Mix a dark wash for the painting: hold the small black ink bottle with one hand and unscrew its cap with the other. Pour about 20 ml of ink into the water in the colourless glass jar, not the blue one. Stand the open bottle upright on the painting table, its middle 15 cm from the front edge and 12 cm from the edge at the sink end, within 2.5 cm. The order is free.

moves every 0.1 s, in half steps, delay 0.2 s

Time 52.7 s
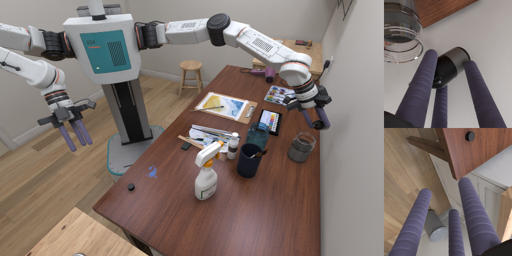C539 R404615365533585459594467508045e295521411 L624614391556579477556484581045e531550486

L478474512497500503500
L460456517495498506500
L443442521493496507500
L426436519491494510500e511474559
L411440514489494515500e510482558
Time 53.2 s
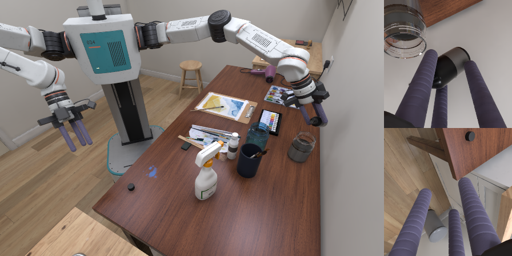C539 R404615365533585459594467508045e295521411 L620609393554580475556487582045e533546492

L403446506488494516500
L398452499488494516500
L396460495487494518500
L392466491487494518500
L390472487487494518500
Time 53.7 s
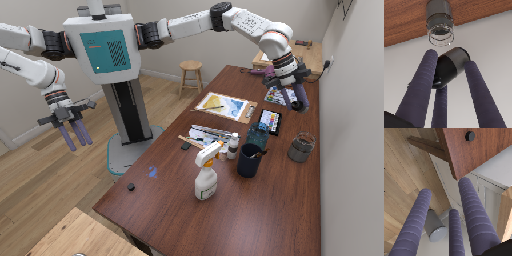C539 R404615365533585459594467508045e295521411 L599595395547583470553501585045e536540509

L390476481484492518500
L390482478484492518500
L390486475487494518500
L390490472485494519500
L391494471484494518500
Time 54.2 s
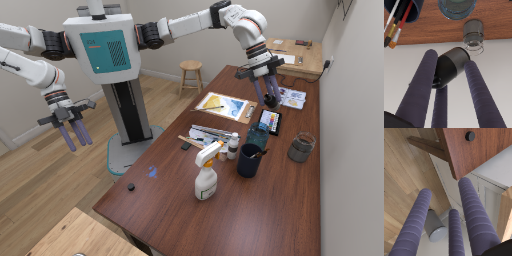C539 R404615365533585459594467508045e295521411 L571588391537584461545521587045e536539515

L391498471485494516500e499504483
L392502469487494518500
L394506465484494518500
L395508464484494518500
L395512464485494516500
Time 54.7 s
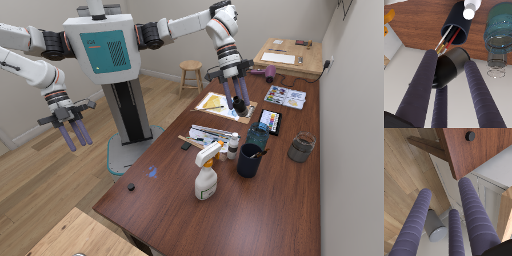C539 R404615365533585459594467508045e295521411 L539587382525583451533541585045e536539512

L398514464485494516500
L399518462485494516500
L401522461485494516500
L402526462485496516500e489512447
L403530460487496515500e488516443
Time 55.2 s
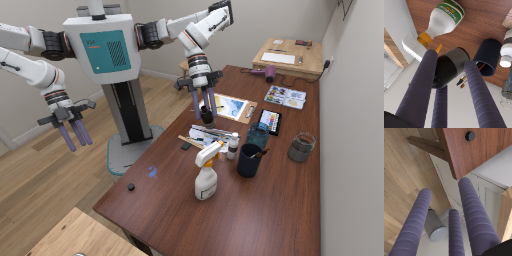C539 R404615365533585459594467508045e295521411 L511592372516579441520556580045e534538502

L408534459487494515500e485516440
L410538456485494513500e480518436
L413544456485496513500e479524434
L417548457488496513500e476530432
L425554458489494512500
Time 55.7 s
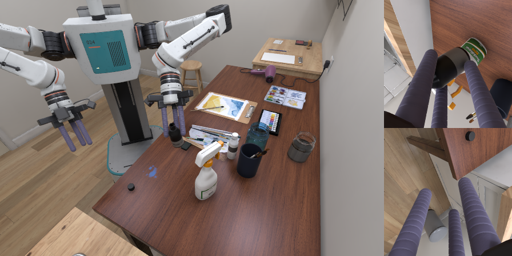C539 R404615365533585459594467508045e295521411 L488600361510573433508567574045e530541487

L429562456488496510500
L439570457490498508500
L450578460
L463584463
L476584467e470556456
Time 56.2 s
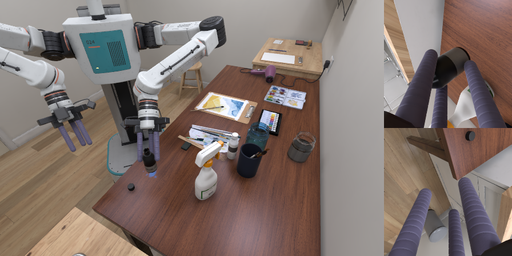C539 R404615365533585459594467508045e295521411 L465618348504567426497575567045e522550469

L489572476e476556467
L499554486
L503534494
L503522500
L503514503
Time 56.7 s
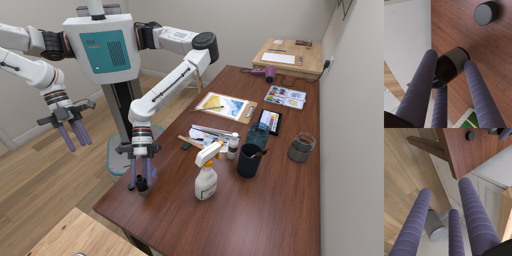C539 R404615365533585459594467508045e295520411 L458637340504566425496575566045e515562458

L501512501
L501506501
hold
hold
hold
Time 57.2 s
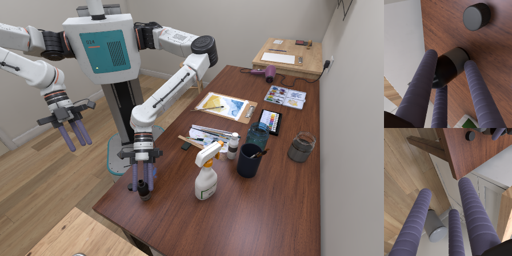C539 R404615365533585459594467508045e295520411 L458643339505566425497575566045e514565457

hold
L501498501
L503498500
hold
L500498503
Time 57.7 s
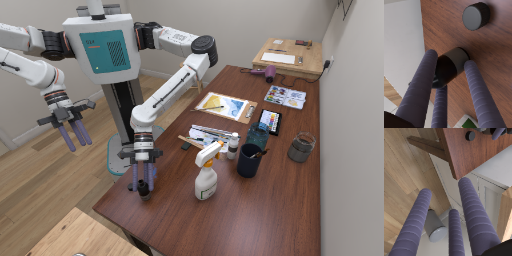C539 R404615365533585459594467508045e295520411 L458643339505566425497575566045e514565458

L500498503
hold
L500498503499498501510
hold
L499498501500500500500
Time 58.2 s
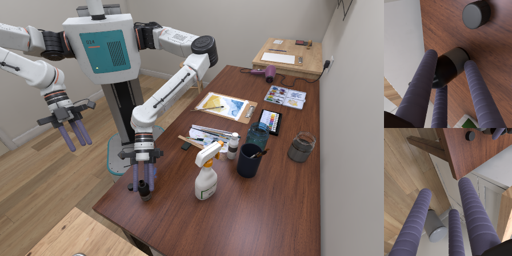C539 R404615365533585459594467508045e295520411 L459643339505566425497575566045e514565458

hold
L500494503
L500486508
L499478518500500500513
R500498503 L499470531
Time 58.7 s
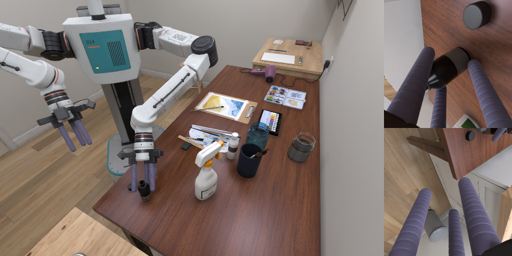C539 R404615365533585459594467508045e295520411 L459643339505566425496575566055e514565458

L495464544500500500521
L488454554
L483448560
L476444562
L477448558e512474522
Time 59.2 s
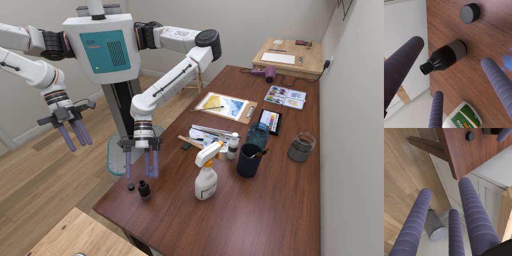C539 R404615365533585459594467508045e295520411 L458636347505566425496575566090e519559463

L483462542e508484515
L490478526e505492507
L495488512
hold
hold
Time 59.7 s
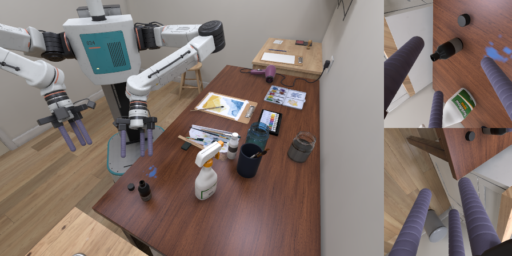C539 R404615365533585459594467508045e295521411 L453624360505566425496575566090e522552469

hold
hold
hold
hold
hold
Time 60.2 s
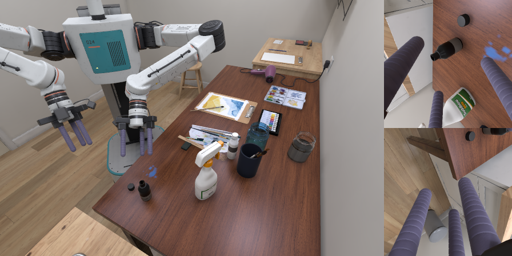C539 R404615365533585459594467508045e295521411 L453623361505566425496575566090e522552469

hold
hold
hold
hold
hold
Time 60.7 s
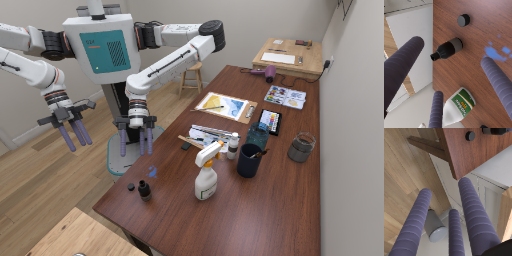C539 R404615365533585459594467508045e295521411 L453623361505566425496575566090e522552469

hold
hold
hold
hold
hold
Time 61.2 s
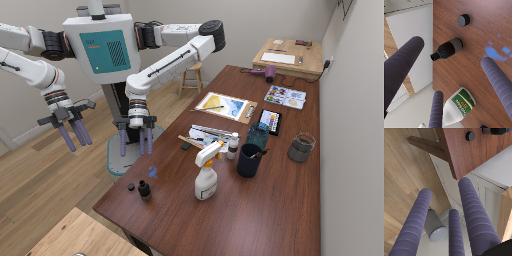C539 R404615365533585459594467508045e295521411 L453623361505566425496575566090e522552469

done
